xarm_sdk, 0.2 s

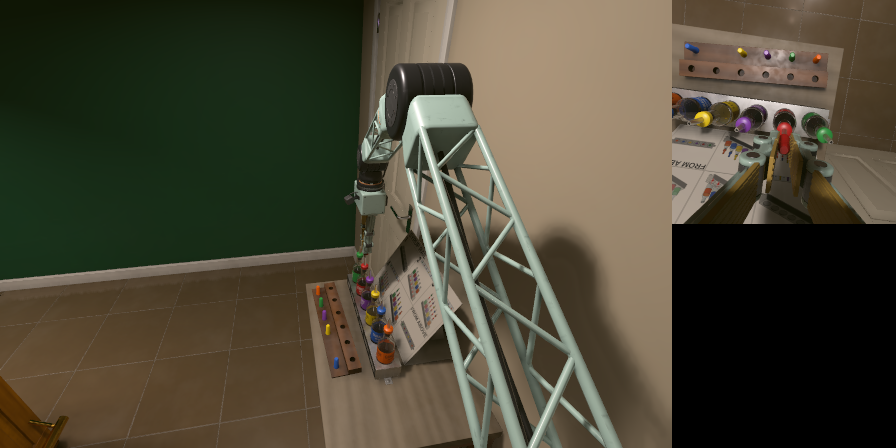R 1000 -73 281, -1 0 -100, 100 0 -1, 14. Base. Camera 69 195 967, 84 -14 -52, -16 -99 0
arm.set_servo_cartesian([1000.5, -73.3, 281.3, -179.6, -0.1, 90.0])
arm.set_gripper_position(70)
base.move(0.0, 0.0, 0.0)

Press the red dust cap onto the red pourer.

arm.set_servo_cartesian([1001.0, -73.3, 280.1, -180.2, 0.1, 89.9])
arm.set_gripper_position(0)
base.move(0.1, -0.1, 0.0)
